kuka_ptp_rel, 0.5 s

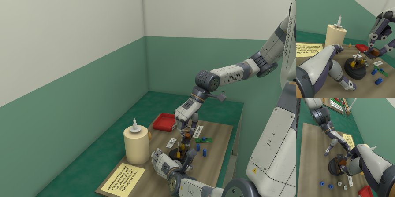R joints 23 37 -57 113 34 -56 7, 422 -56 139, 1 0 -100, 61 79 0, 9, tips 15 29 124, 15 62 126, 7 44 66, -10 41 58, -21 40 53. L joints 16 27 -62 72 2 17 87, 457 -2 48, -1 -87 -50, -97 13 -20, 96, tips 15 24 116, 21 -118 116, 5 -119 118, -12 -119 114, -28 -115 94. Torso joints 868. Base. Camera 181 748 696, 40 -81 -43, -91 -42 -6

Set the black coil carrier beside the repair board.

R: PTP_REL {A1 -12.51, A2 0.38, A3 -2.88, A4 -0.66, A5 -14.07, A6 8.20, A7 3.67}
R: GRIP(0.0)
R: SET_middle({middle_x 0.0, middle_y 0.6, middle_z -1.5})
R: SET_ring({ring_x -0.4, ring_y 1.2, ring_z -1.0})
R: SET_little({little_x -0.3, little_y 0.9, little_z -0.6})
L: PTP_REL {A1 0.15, A2 -0.07, A3 -0.11, A4 -0.28, A5 0.02, A6 0.14, A7 0.13}
